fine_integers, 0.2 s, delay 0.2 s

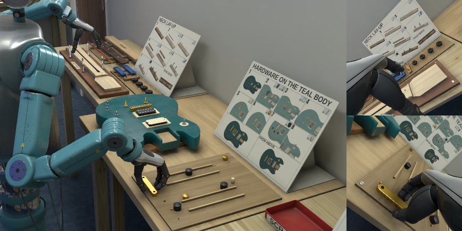R 262 -519 873, 1 0 -100, 99 -13 1, 29, tips 15 25 125, 24 69 126, 7 69 126. L 420 318 1049, 0 0 -100, -100 0 0, 96, tips 15 12 123, 21 -106 124, 4 -106 125. Base. Camera -294 -1509 1612, 49 77 -41, 85 -53 1
26176,-51852,87281,23533,20710,33,2913,1498,2472,12475,2370,6905,12579,674,6866,12556,42019,31850,104850,-22194,22214,-50,9600,1521,1197,12310,2117,-10567,12423,410,-10621,12529,0,0,0

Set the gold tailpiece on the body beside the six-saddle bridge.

26198,-51837,87232,23542,20717,0,1475,1505,3274,12479,2369,6148,12591,673,6164,12561,42034,31825,104848,-22192,22215,-48,9600,1521,1197,12310,2117,-10567,12424,410,-10621,12529,0,-2,0
